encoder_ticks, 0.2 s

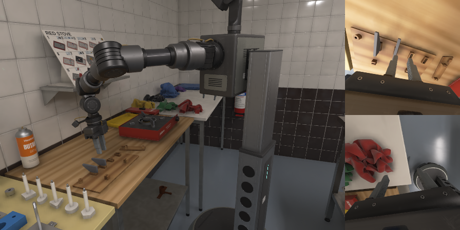R joints 99 59 -119 131 -71 -20 50, 403 -381 133, 16 -7 -98, -93 -34 -13, 76. L joints 99 74 -127 90 -67 7 -50, 374 594 84, -11 -5 -99, 42 -91 0, 26. Torso joints 870. Camera -444 1059 513, 62 -73 -30, -77 -64 -2
3174,2721,698,3538,1239,1820,2611,76,3172,2895,607,3067,1283,2130,1475,26,870

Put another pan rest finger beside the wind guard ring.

3172,2721,698,3537,1240,1819,2610,76,3131,2911,630,3035,1292,2123,1379,26,871
